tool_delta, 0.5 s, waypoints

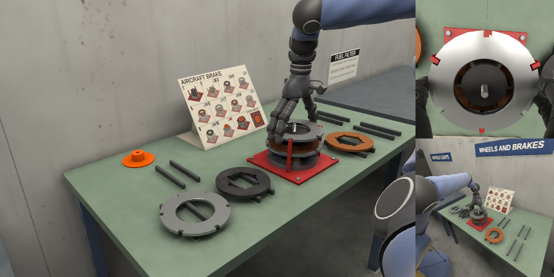R 256 397 942, -2 100 0, -78 -2 -63, 152, tips 0 -99 172, 15 93 173, -15 93 173. Base. Camera 513, -2 41 91, 100 4 0

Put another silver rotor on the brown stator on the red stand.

R500500519500500500499t500537511i500473507m500473507 B500500500
